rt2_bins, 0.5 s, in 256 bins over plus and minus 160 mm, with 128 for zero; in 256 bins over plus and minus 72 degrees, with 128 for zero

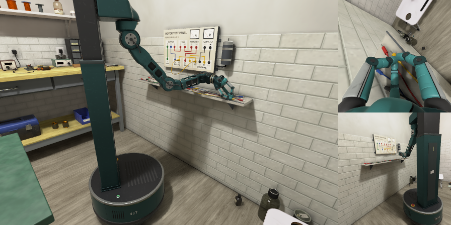R 679 -170 818, 39 -65 -65, -34 55 -76, 0, tips 0 0 146, 10 6 151, -9 5 151. Base. Camera -40 -1054 1133, 30 88 -37, 95 -32 1

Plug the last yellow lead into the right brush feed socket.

0 128 128 131 128 128 128 255 128 114 135 143 137 139 113 137 139 128 128 128
